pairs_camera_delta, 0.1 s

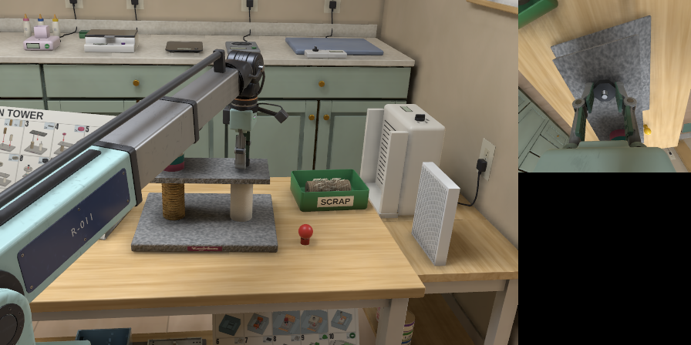R -40 -32 1350, -3 92 39, -18 38 -91, 34. Base. Camera 1405, 3 -92 -39

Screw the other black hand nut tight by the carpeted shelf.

position x=+0 y=+0 z=+0 rotation rx=-0.5 ry=+14.7 rz=+6.3 grip=-34 | base forward=+0 left=+0 turn_left=+0.0
